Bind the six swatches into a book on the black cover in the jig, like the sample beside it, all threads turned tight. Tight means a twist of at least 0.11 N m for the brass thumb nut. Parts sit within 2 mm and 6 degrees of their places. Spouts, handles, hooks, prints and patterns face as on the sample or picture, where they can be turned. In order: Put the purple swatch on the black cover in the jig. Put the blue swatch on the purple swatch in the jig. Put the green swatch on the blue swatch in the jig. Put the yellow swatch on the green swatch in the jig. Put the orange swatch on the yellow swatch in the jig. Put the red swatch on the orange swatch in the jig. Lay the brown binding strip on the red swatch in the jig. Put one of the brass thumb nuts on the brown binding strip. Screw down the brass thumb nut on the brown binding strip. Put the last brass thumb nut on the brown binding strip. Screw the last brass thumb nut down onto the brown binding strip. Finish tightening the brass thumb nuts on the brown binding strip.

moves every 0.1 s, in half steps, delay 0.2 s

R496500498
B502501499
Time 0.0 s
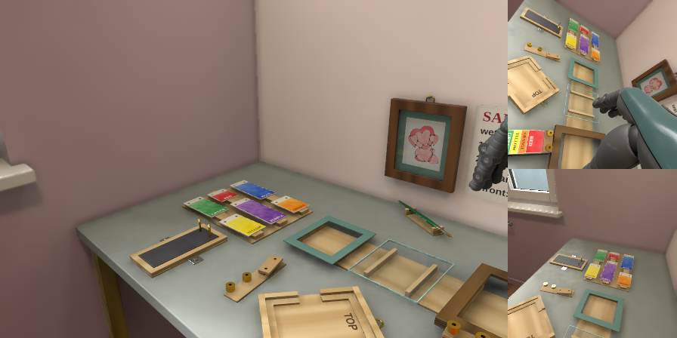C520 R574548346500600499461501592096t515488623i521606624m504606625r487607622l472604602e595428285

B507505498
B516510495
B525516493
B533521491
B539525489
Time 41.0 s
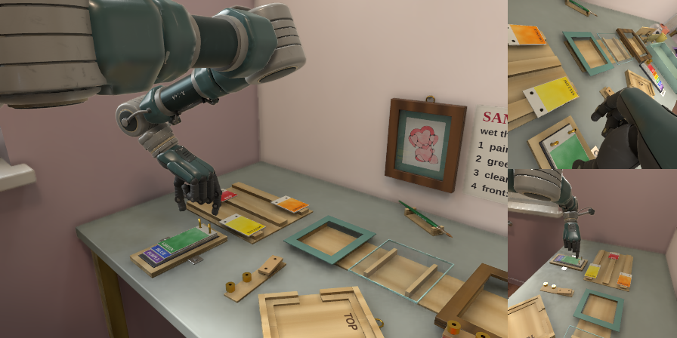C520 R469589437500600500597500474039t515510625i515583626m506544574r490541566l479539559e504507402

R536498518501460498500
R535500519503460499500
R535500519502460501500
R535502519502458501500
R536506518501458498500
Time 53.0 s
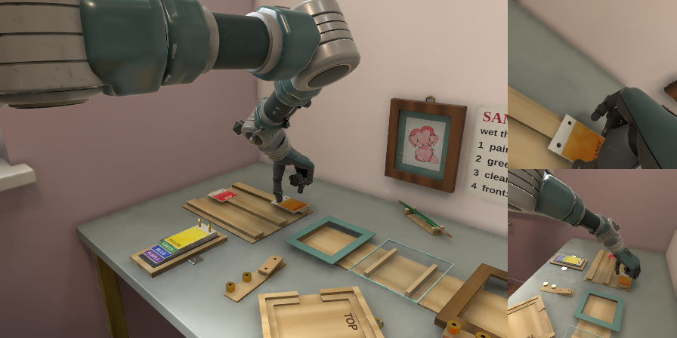C520 R520600473500600500575500566039t515510624i515583625m506544574r490541566l478539559e520507387

R497520496
R497514496
R496510498
hold
R499500497
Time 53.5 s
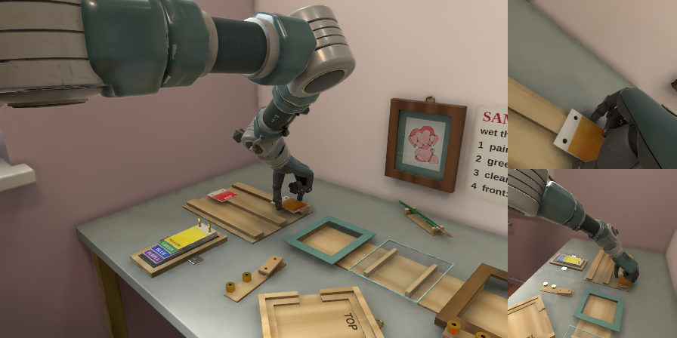C520 R519605472499600500575500566039t515510624i515583625m506544574r490541566l478539559e519509389

hold
Rt500505500i500495500
hold
Rt500505500i500495500
Rt500501500i500499500l501500500
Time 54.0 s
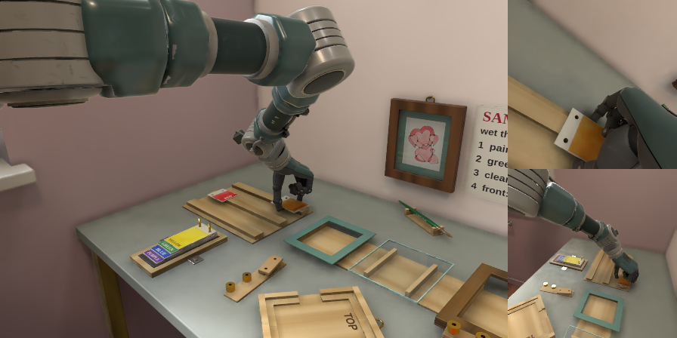C520 R519606472499600500575500566036t515512624i515581625m506544574r490541566l478539559e518509389

Ri500499500m500500499r500500499
Rl501500499
Rm500500498l500500499
Rr500500499
hold
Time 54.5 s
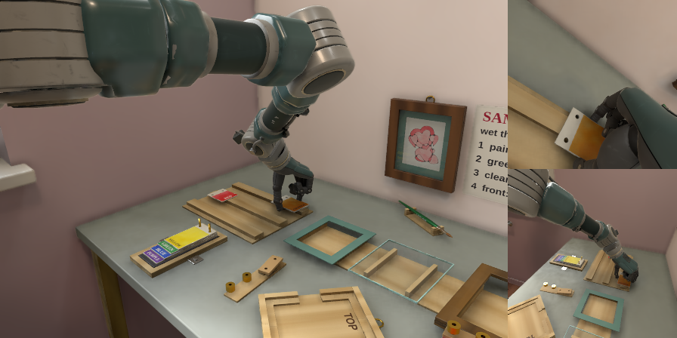C520 R519606472499600500575500566035t515512624i515581625m506544572r490540565l479539558e518509389

R499496497500502500500
R497482496500516500500
R495462496500530500500
R488442492500538500500
R480432486498540499500
R468438475498540499500
R452450466498540499500
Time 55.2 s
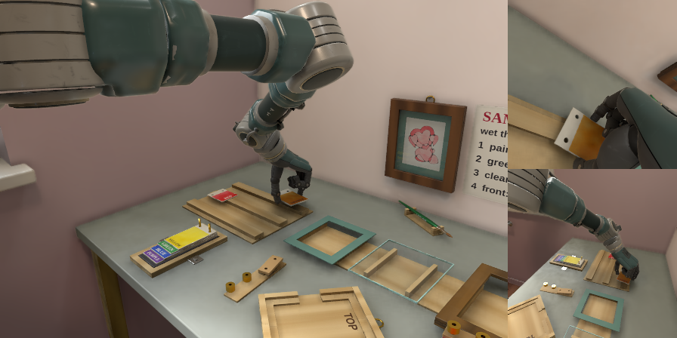C520 R519600472499600501585500553035t515512624i515581625m506544572r490540564l479539558e518507389

R442470458498540499500e485486517
R435484455497540501500
R432494453497540501500
R432498453497540501500
R432500451498540499500
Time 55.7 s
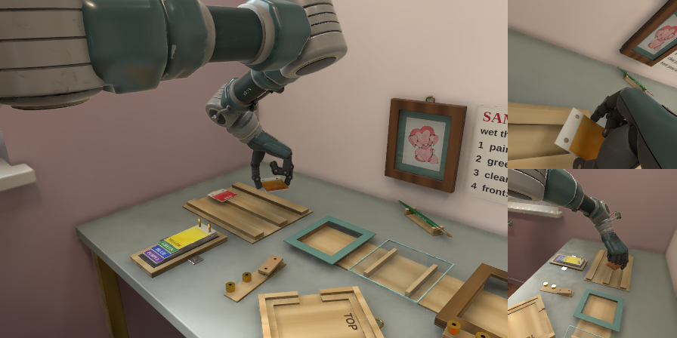C520 R507589464500600500598500520035t515512624i515581625m506544572r490540564l479539558e516503392

R432500451498538499500
R432500451500538500500
R434500452499540502500
R433500454497540501500
R433500454497540501500
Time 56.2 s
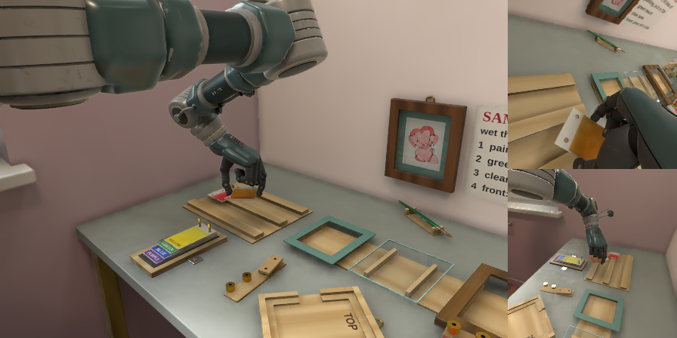C520 R491589453500600501599500486035t515512624i515581625m506544572r490540564l479539558e511505397

R433500454498540499500
R434502452498540499500
R436512453499540502500
R440522459499540502500
R457532470500540500500
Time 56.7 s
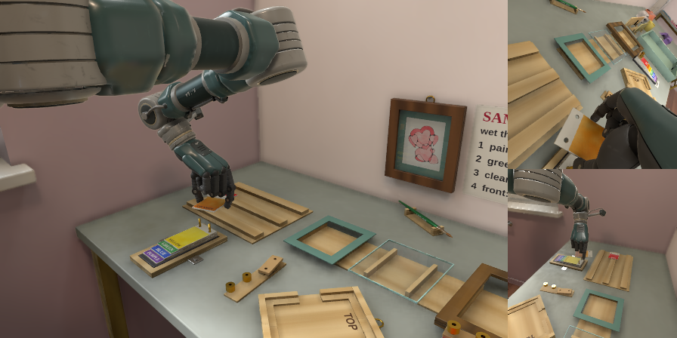C520 R474589442501600500588500452035t515512624i515581625m506544572r490540564l479539558e504508402

R473536482500536500500e480520510
R491524491500524500500
R497510496
R499500497
hold
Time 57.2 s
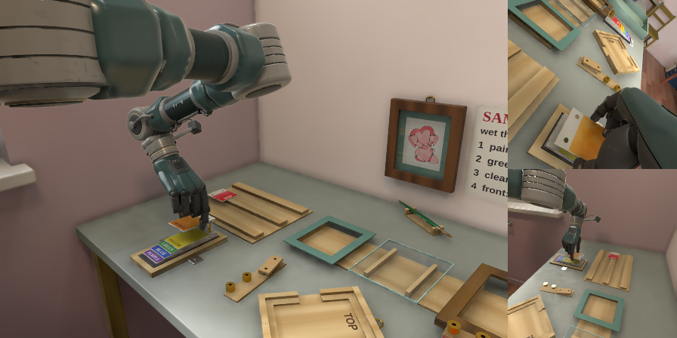C520 R465596435500600500569500428035t515512624i515581625m506544572r490540564l479539558e499513405

hold
R500502500
R500504500500498500500
R501506498
R500506496
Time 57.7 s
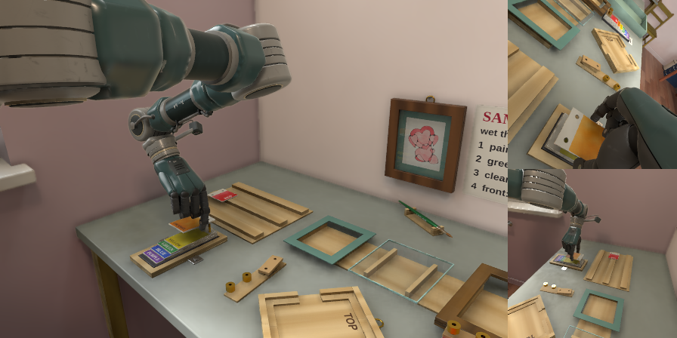C520 R465597436500600500569500427035t515512624i515581625m506544572r490540564l479539558e499514405

R500506496
R499506497
R498510499
R497516496
R497518496
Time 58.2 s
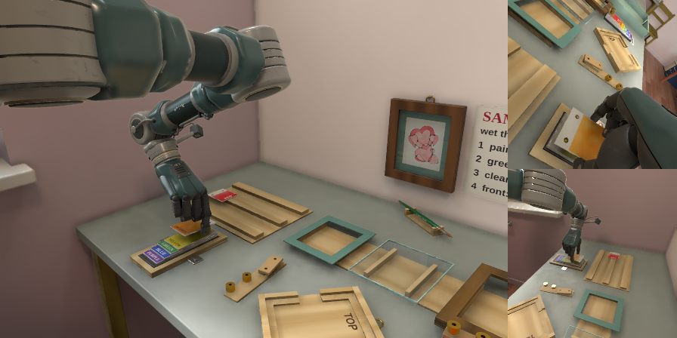C520 R465599435500600500569500428035t515512624i515581625m506544572r490540564l479539558e499514405

R499516497
hold
R499502497
hold
hold
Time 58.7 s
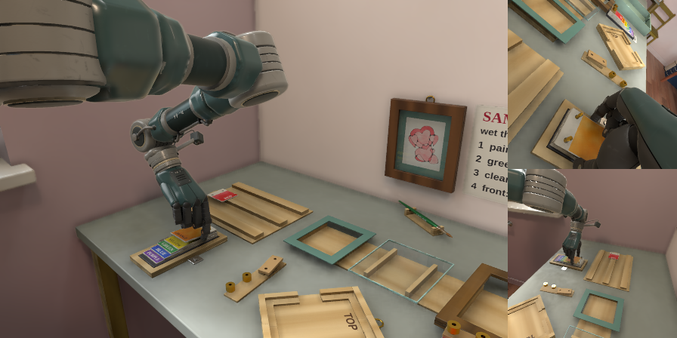C520 R465602435500600500569500428035t515512624i515581625m506544572r490540564l479539558e498516405

hold
Rt500501500i500499500
Rt500501500i500499500
Rt500499500i500501500
Rt500498500i500502500
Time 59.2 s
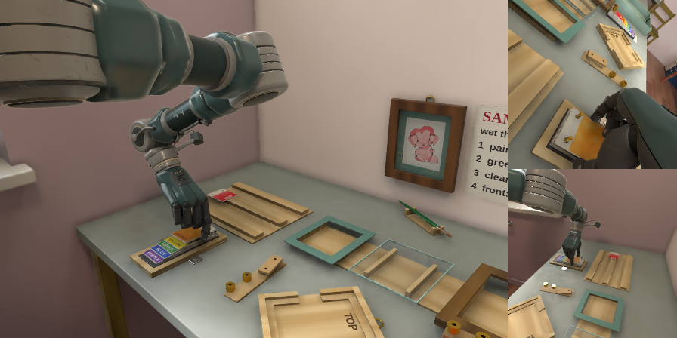C520 R465603435500600500569500428035t515512624i515581625m506544572r490540564l479539558e498516405

Rt500498500i500502500
Ri500502500
R498490499m500500501r500500501l500500501
R498474499m500500502
R498456499500492500500r500500501
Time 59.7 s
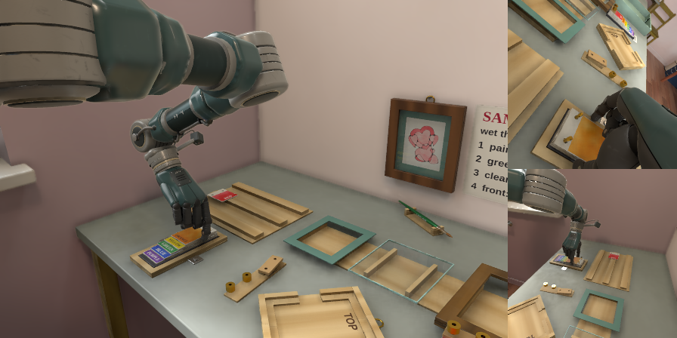C520 R465602435500600500569500428038t515510624i515583625m506544572r490540564l479539558e498516405

R499446502500476500500
R502448514500464500500
R506460534500460500500r500500501
R508474548500460500500
R509484555500460500500
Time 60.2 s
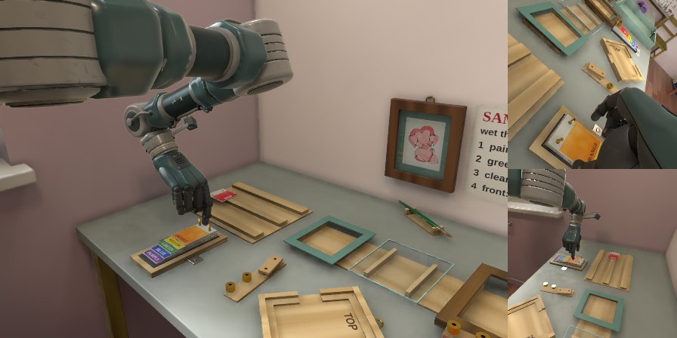C520 R465593437500600500579500438039t515510624i515583625m506544574r490540565l479539559e500511404

R510492556503460499500
R509496558503458499500
R509498558503458499500
R509498558502460501500
R509498558502460501500
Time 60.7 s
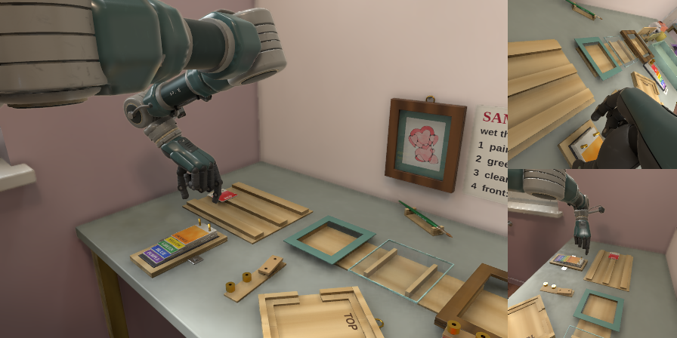C520 R468589451500600500595500470039t515509624i515583625m506544574r491540566l479539559e497508407

R509498558503460499500
R509498558503460499500
R509498558503460499500
R509498558502460501500
R510500556502460501500
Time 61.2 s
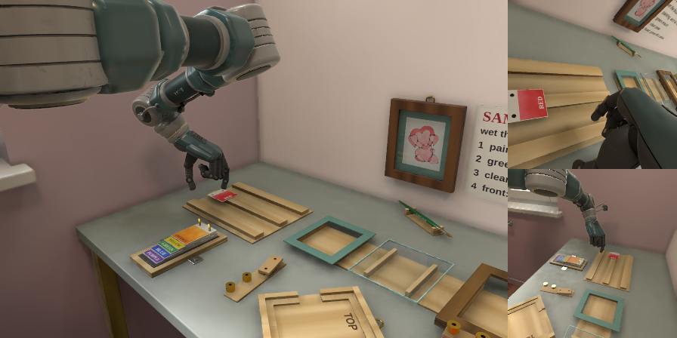C520 R471589466500600500600500505039t515509624i515583625m506544574r491540566l479539559e495506408

R510504556503458499500
R509510555503458499500
R507520550503460499500
R506532543502460501500
R505540531502460501500
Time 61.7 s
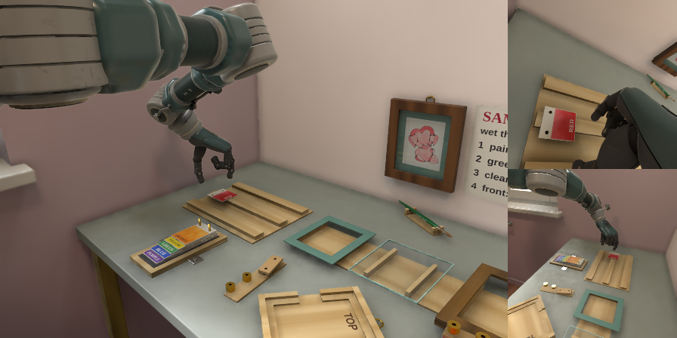C520 R474590482500600500592500540039t515509624i515583625m506544574r491540566l479539559e494506409

R503544517502460501500e501516498
R502536505503468499500
hold
R499502497502496501500
R497498496
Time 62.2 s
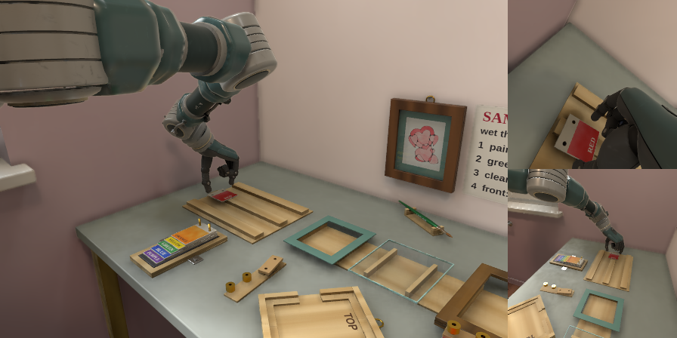C520 R475600489500600499573500568039t515509624i515583625m506544574r491540566l479539559e494510408

hold
R496500498
R500508500
R504516502
R504520500
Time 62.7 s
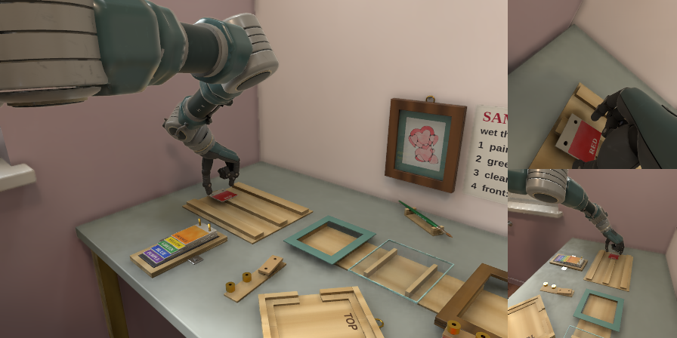C520 R475600489500600500572500569039t515509624i515583625m506544574r491540566l479539559e494510408

R501518498
R501514498
R499510497
hold
hold
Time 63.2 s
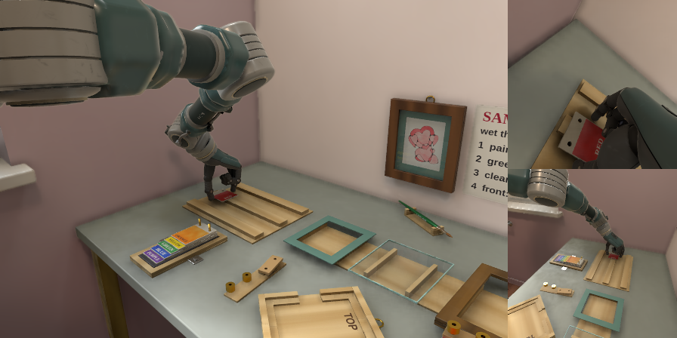C520 R476605490500600500572500569039t515509624i515583625m506544574r491540566l479539559e492513409

R499498497t500503500i500497500
Rt500505500i500495500
Ri500495500
Rt500499500i500499500
Rt500501500i500499500r500500499
Rm500500499l500500499
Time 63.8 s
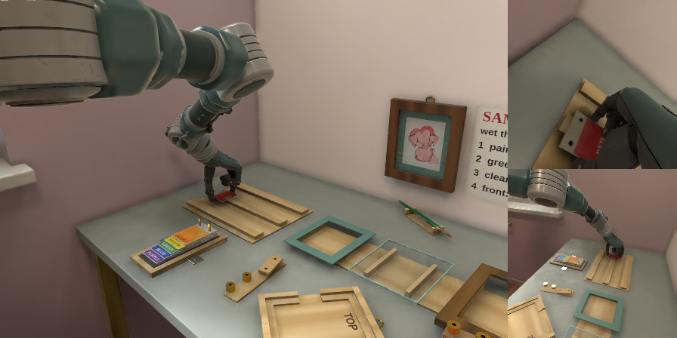C520 R476606490500600500572500569035t515512624i515581625m506544574r491540566l479539559e492514409

Rr500500498
Rt500502500i500498500m500500498
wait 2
R497480496500518500500
R497462496500532500500
R495446491500540500500
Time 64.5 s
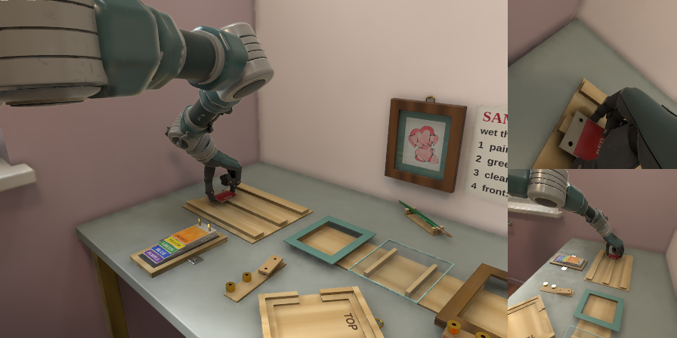C520 R476606490500600500572500569035t515512624i515580625m506544572r491540564l478539558e492514409

R495442482498540499500
R493444468498540499500
R491452455498540499500
R491466445498542499500
R490478439498542499500
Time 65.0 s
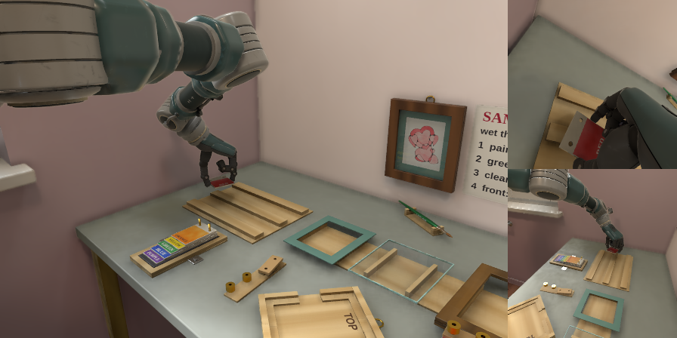C520 R475594487500600500590500543035t515512624i515580625m506544572r491540564l478539558e490509410

R487490436497540501500
R486496433497540501500
R489500432498540499500
R489500432498540499500
R488500434498540499500
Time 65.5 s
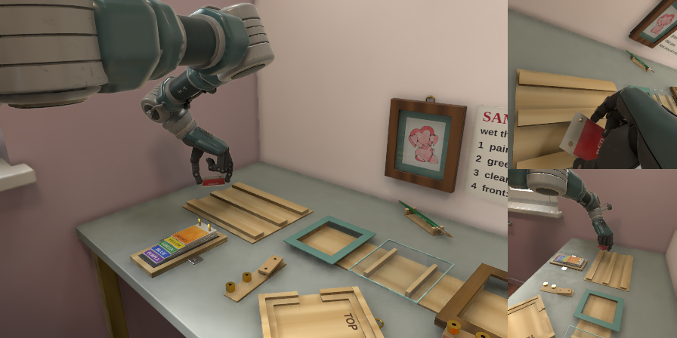C520 R473589472500600500600500508035t515512624i515580625m506544572r491540564l478539558e493506409

R485498435498542499500
R488500434498542499500
R488500434499540502500
R488502434499540502500
R488504434498540499500
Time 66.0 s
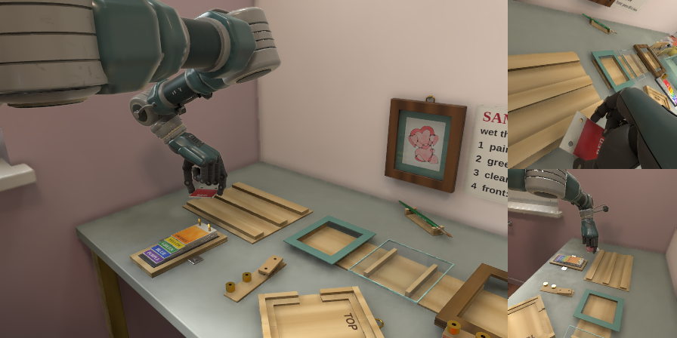C520 R470589456500600500596500473035t515512624i515580625m506544572r491540564l478539558e496508407

R489512437498540499500
R489520441498540499500
R490530457499542502500
R493534472499538502500
R497524488500524500500
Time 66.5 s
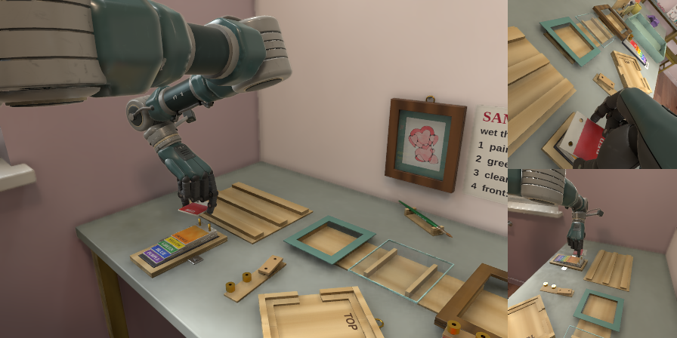C520 R467591440500600500581500441035t515512624i515580625m506544572r491540564l478539558e500511404

R498508495500510500500
R497500496
hold
hold
R501502498500498500500
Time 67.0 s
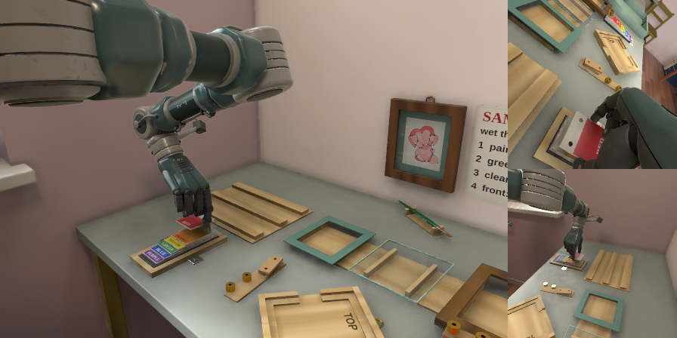C520 R466596437500600500568500427035t515512624i515580625m506544572r491540564l478539558e500514404

R501506498
R499506497
R499506497
R499506497
R500506496
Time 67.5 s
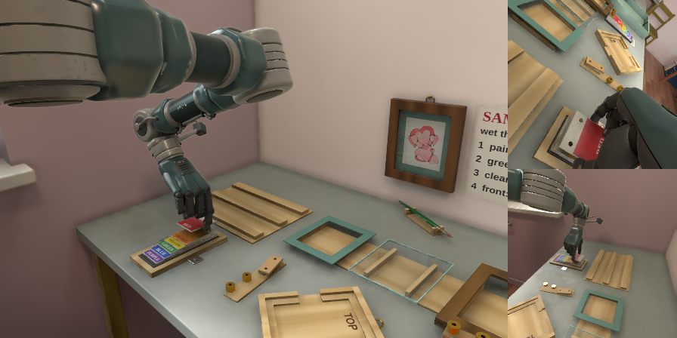C520 R467598437500600500569500428035t515512624i515580625m506544572r491540564l478539558e500515404

R499508497
R499512497
R496514498
R496512498
R499508497
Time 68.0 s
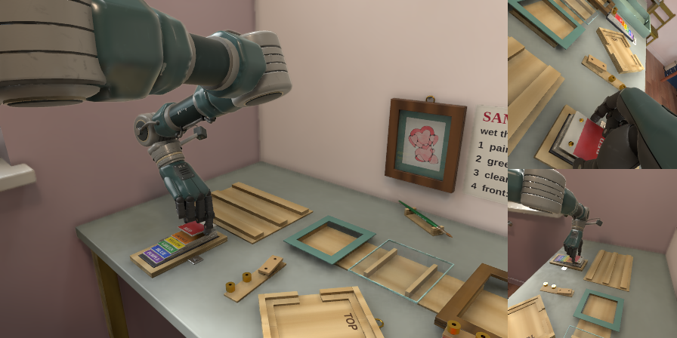C520 R467600437500600500569500428035t515512624i515580625m506544572r491540564l478539558e500516404

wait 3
Ri500499500
Rt500501500
Rt500499500i500501500
Rt500498500i500502500
Rt500498500i500502500
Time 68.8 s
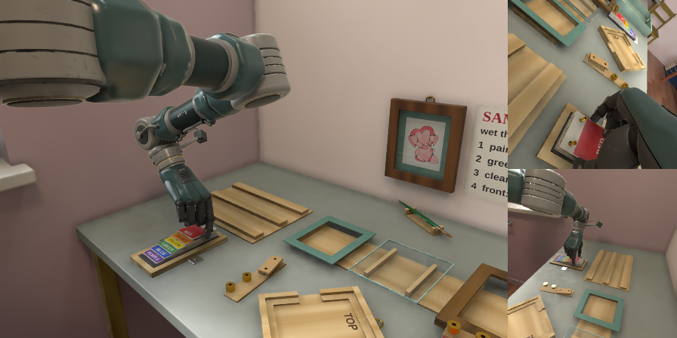C520 R467602436500600500569500428035t515512624i515580625m506544572r491540564l478539558e499517404

Ri500502500
R498496499m500500501r500500501l500500501e496494505
R499488497m500500502
R497478496
R497464496r500500501
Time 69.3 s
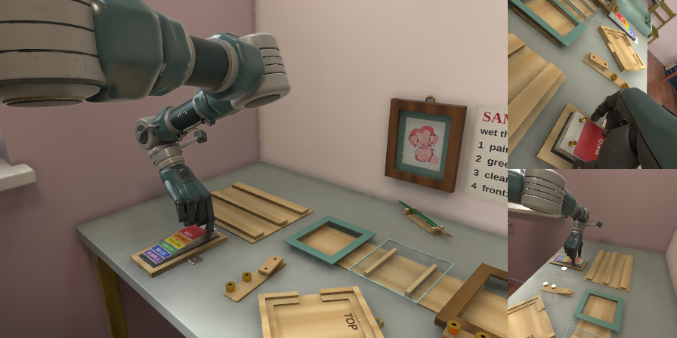C520 R467602437500600500569500428039t515510624i515583625m506544572r491540564l478539558e499517404

R498456499m500500501
R499456497
R499462497t500501500
R499476497
hold
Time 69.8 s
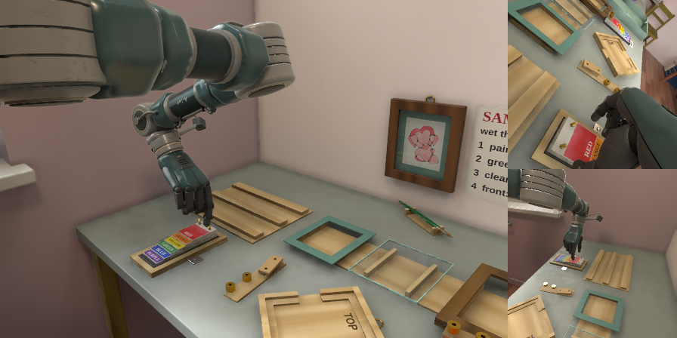C520 R467593437500600500569500428039t515509624i515583625m506543574r491540566l478539559e501512404

hold
hold
Rt500499500i500502500m500500501
Rt500495501i502507501m500501512
Rt500487501i505515501m499509532
Rt500482499i506516500m499537546
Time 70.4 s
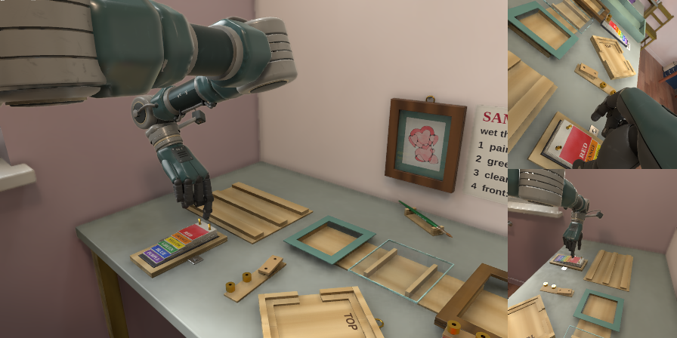C520 R467591437500600500569500428039t515510624i515584625m506543575r491540566l478539559e502511403

Rt500484498i507514498m501559537
Rm501546518
Rm501528502
Rm500511499
hold
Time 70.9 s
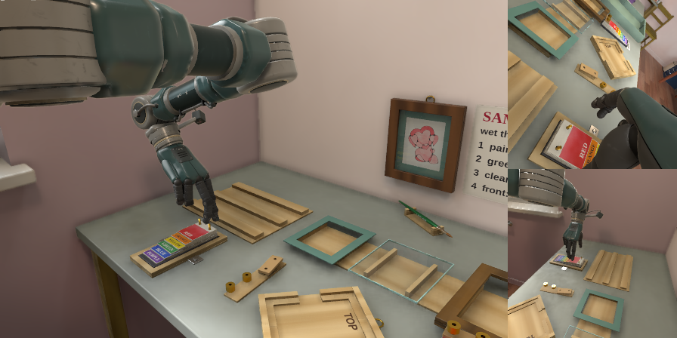C520 R467591436500600500569500428096t515489623i524605625m506598626r491540566l478539559e502511403

hold
hold
R510492489500516500500t500509501i500494501m500494500
R524488478500532500500t500515501i500489501m500489500
R538490467500540500500t500515501i500488501m500488500
R545494462500542500500t500511500i500489500m500488500
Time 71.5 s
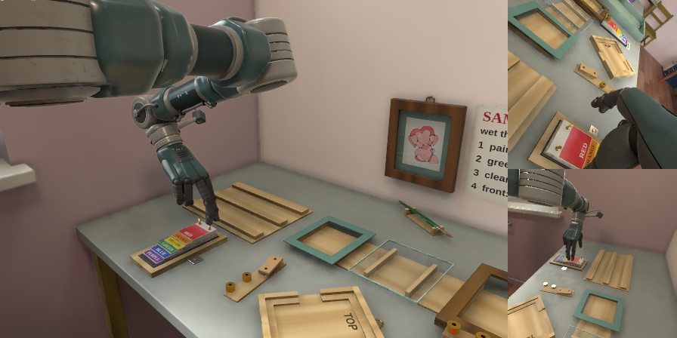C520 R467590436500600500567500425096t515490624i524604625m506605625r491540566l478539559e502511403

R546496460498542499500i500491500m500490500
R548498461498542499500i500497500m500495500
R546500460500542500500i500502500m501500500
R549498459500542500500t500508500i500499500m500498500r499500499l501500500
R549498459500542500500t500501500i500499500m500498500r499500500
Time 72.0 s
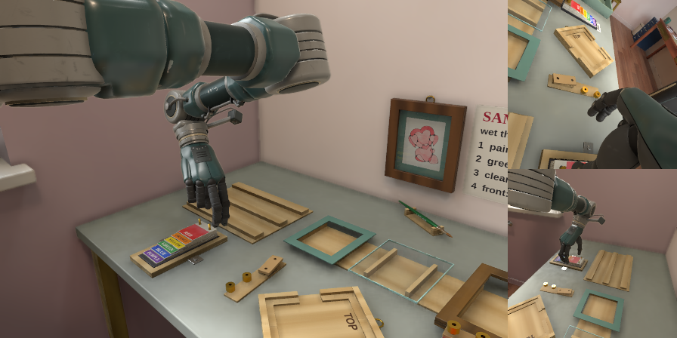C520 R478589427500600500536500407065t515507624i524587626m506587625r491540566l478539559e514510393

R549498459500540500500t500499500i500497500
R547500458500540500500r500500501
R548500461500542500500
R548504461499542502500
R548510461499542502500
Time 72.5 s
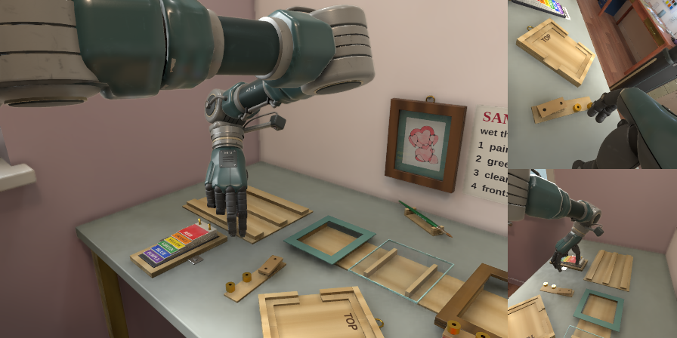C520 R491589417500600501500501400062t515509624i524586626m506586625r490540566l479539559e525509380

R544522464500542500500
R537532469498542499500
R524538478498540499500
R512538488500538500500
R504524495500526500500
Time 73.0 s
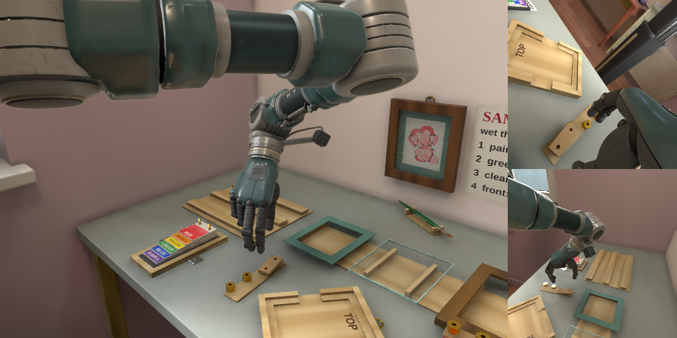C520 R503593408500600500463500407063t515508624i524586626m506586625r490540566l479539559e533507367

hold
hold
hold
hold
R499508497503498499500
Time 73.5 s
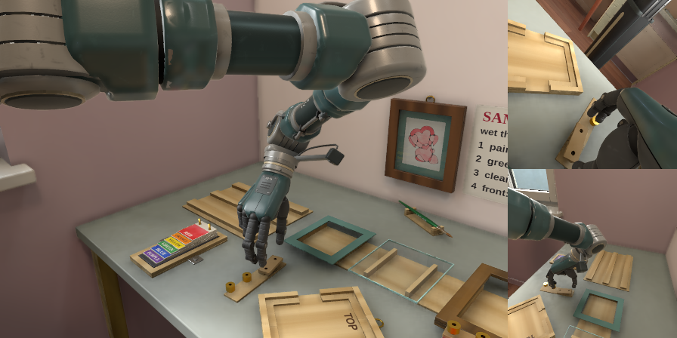C520 R504598407500600499447499415063t515508624i524586626m506586625r490540566l479539559e533507365

R500518496503496499500
R500522496500496500500
R499520497
R499520497500498500500
R499518497
R499514497
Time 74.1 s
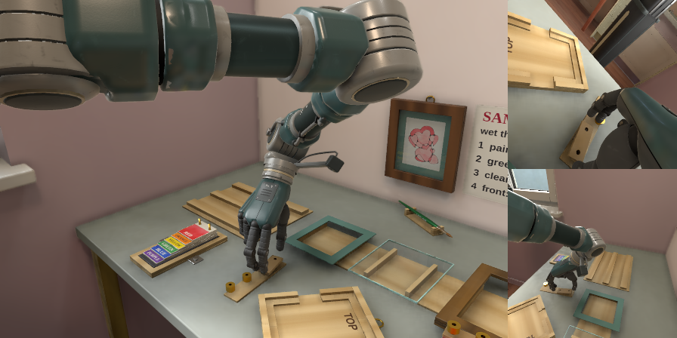C520 R505602407500600500449500414063t515508624i524586626m506586625r490540566l479539559e532509367

R498510499
hold
hold
hold
Rt500505500i500497500m500495500
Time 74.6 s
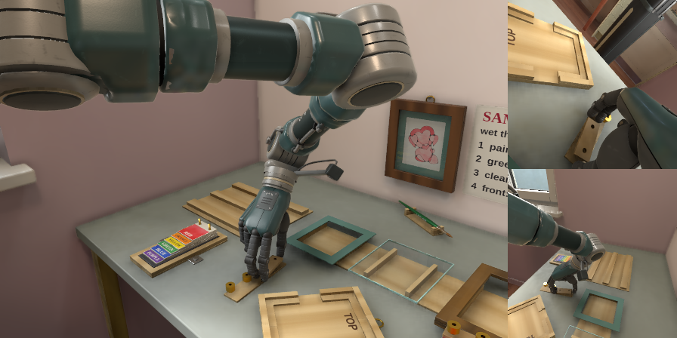C520 R505606407500600500449500414063t515508624i524586626m506586625r490540566l479539559e532510368

hold
Ri500497500m500495500
Rt500504500i500496500m500495500
Rt500499500i500496500m500499500
Ri500496500
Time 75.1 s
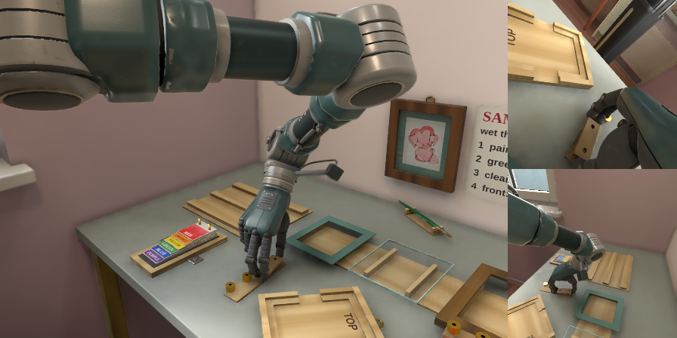C520 R505606407500600500449500414055t515512624i524583626m506581625r490540566l479539559e532510368

Rt500503500i500500499m500498500r500500499
Rr500500498l500500499
Rt500505500r500500497l500500498
Ri500499500m500498499
hold
